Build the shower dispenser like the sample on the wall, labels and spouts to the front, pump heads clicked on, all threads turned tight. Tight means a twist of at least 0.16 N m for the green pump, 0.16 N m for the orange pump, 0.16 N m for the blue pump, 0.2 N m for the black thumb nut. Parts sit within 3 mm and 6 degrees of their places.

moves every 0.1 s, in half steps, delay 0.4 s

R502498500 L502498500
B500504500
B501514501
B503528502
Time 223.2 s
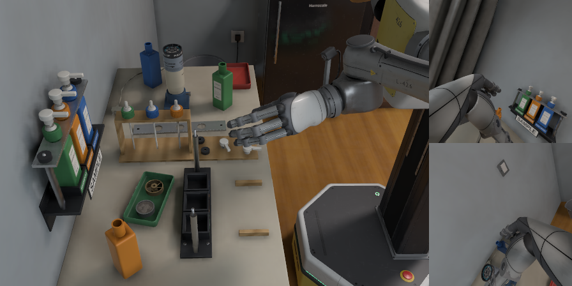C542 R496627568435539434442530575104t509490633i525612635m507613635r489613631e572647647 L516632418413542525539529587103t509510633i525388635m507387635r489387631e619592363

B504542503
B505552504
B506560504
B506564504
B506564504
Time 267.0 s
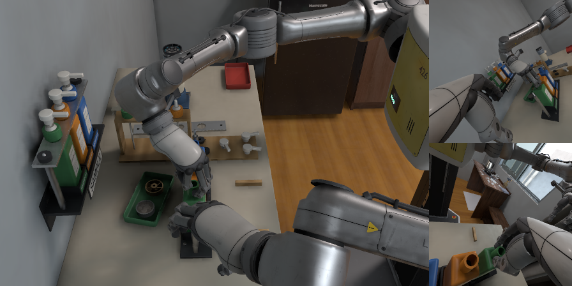C542 R488670410504600497575495434015t516535633i526566635m507567634r489547560e525621487 L497644353469591529566542438073t511494634i525405635m506404636r489404631e612597305

R502500502t501519493
R504500502t501519494
Rt501519494
Rt501519494
Rt501519494i498491497m499490496
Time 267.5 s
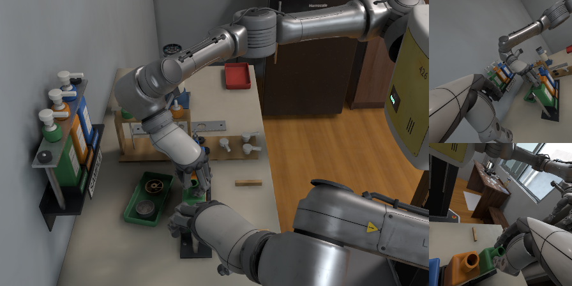C542 R487670410504600497575495434015t516535633i526566635m507567634r489547560e525621488 L497644353469591529566542438073t511494634i525405635m506404636r489404631e612597305

Rt500509497i499496498m500495498
Rt500500499i501500500m501500500
Rt500499500i500501500m500501500
Rm500501500
Rt500499500i500501500m500501500
Ri500502500m500501500
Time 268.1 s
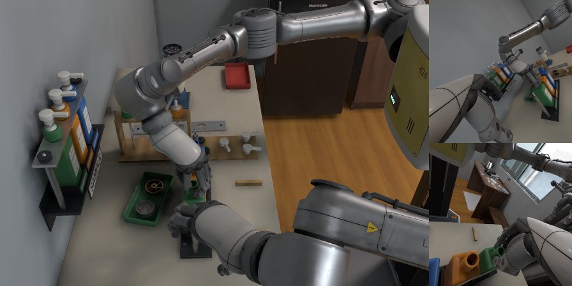C542 R488670410503600497575495434017t516534634i526566635m507567635r489547560e525621488 L497644353469591529566542438073t511494634i525405635m506404636r489404631e612597305

Rt499495500i500506500m500505500r500499501
Rt499492500i500509500m500509500r500498505
Rr500497507
Rr500497507
Rr500499506
hold
R504484502
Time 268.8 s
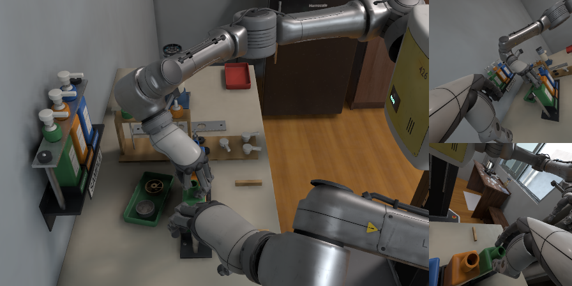C542 R488670410504600497575495434032t515527634i526575635m507575635r489545563e525621488 L497644353469591529566542438073t511494634i525405635m506404636r489404631e612597305

R504464502i499500500r500500501
R504450502
R504448504
R504462504
hold
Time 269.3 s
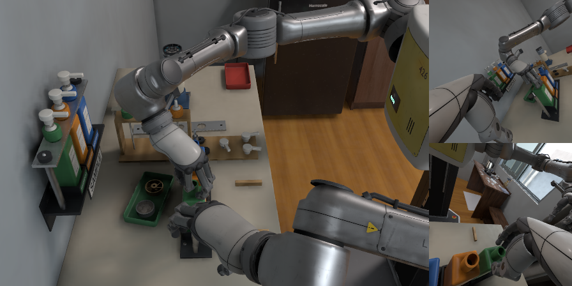C542 R488669410504600497575495434037t514524634i526577635m507578635r489544571e525620488 L497644353469591529566542438073t511494634i525405635m506404636r489404631e612597305

R504496502
hold
hold
R504498504t500498501i500503501m500499500
Rt498490502i498512502m499488494
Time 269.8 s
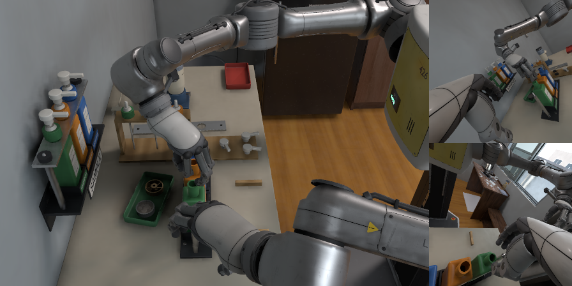C542 R488660410503600497575495434037t514524634i525577635m507578635r489544571e525616487 L497644353469591529566542438073t511494634i525405635m506404636r489404631e612597305

Rt496479502i495524502m498474475
Rt496472499i493528498m500472455
Rt496476497i493521496m502483459
Rm501495477
Ri498504499m500499492
Rm500501495
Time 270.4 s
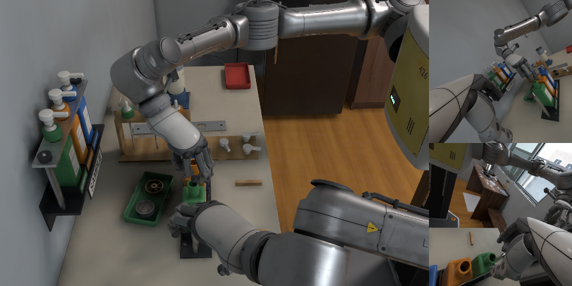C542 R488660410504600497575495434056t511504636i520602637m506551607r489544571e525616487 L497644353469591529566542438073t511494634i525405635m506404636r489404631e612597305

hold
hold
hold
hold
hold
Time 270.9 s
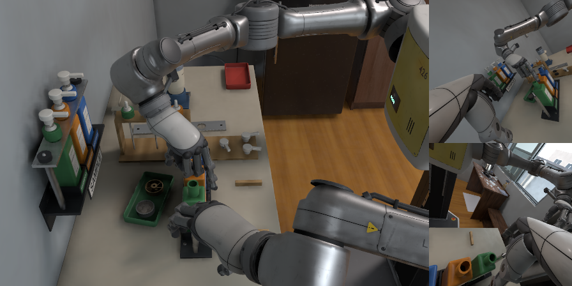C542 R488660410504600497575495434074t509490633i516613634m507547582r489544571e525616487 L497644353469591529566542438073t511494634i525405635m506404636r489404631e612597305

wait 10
R504498524t501505501i500493501
R503500550500502500500t501509501i500490501e487506556
R503502582500510500500t502511501i500489501e479508598
R507504600500516500500t502510500i500490500e484510626
R510508610500522500500t502510498i500490497e490514636
R512508610500524500500t502510495i500489494e502510634
R514514610500526500500t502510492i500490491
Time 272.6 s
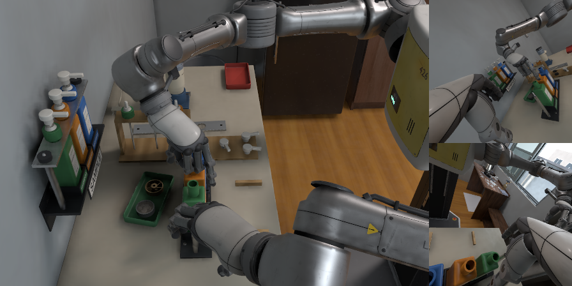C542 R488660416503600497574496433062t510497634i516604635m507547581r489544571e523617499 L497644353469591529566543438073t511494634i525405635m506404636r489404631e612597305

R516520608500526498500t502508492i500496495
R517526606500526498500i500496495
R517534604502524500500t501503496e533514606
R519542600502524500500t499502502i500497500m500500499e541512601 Le492500500
R521548596502524500500t500510501i501490499m500500497r500500498e545512595
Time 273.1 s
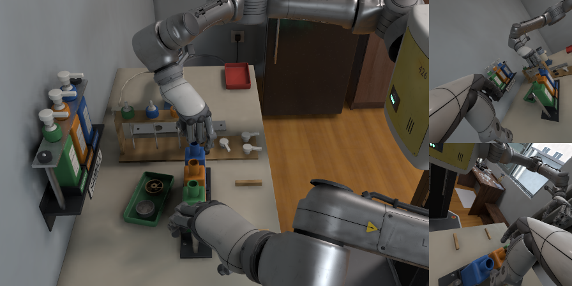C542 R490663444501600497558497419036t513514628i516586628m507547581r489544571e524620536 L497644353469591529566542438073t511494634i525405635m506404636r489404631e613597305

R521556594502524498500t500500499i500500499m500500499r500500501
R517556590502524500500t500502500i501498499r500500501
R517562588502524500500t500496497i500505499m500500502
R517564586500526500500t500498498
R515568586500526500500e555518565
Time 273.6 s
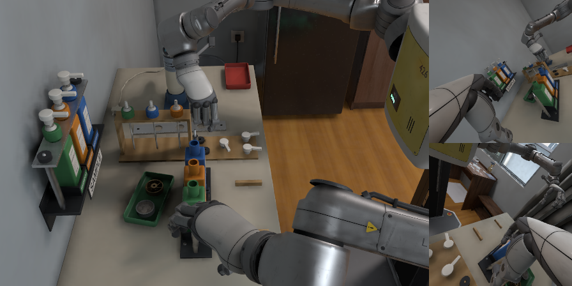C542 R494674469501600498539498408024t515522625i517578625m507547579r489544570e536624563 L497644353469591529566542438073t511494634i525405635m506404636r489404631e612597305

R513570584502524500500i499501500e551514555
R511568582502520500500e547514547
R511566576502518500500
R509554562
R507538544500506500500
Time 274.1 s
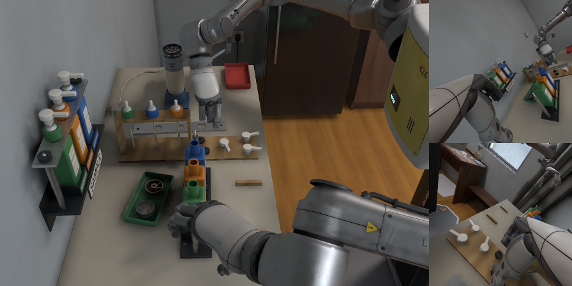C542 R498691492500600499517499401030t514519622i517582623m507547580r489544572e550628581 L497644353469591529566542438073t511494634i525405635m506404636r489404631e612597305

R504520524500502500500
hold
hold
hold
hold
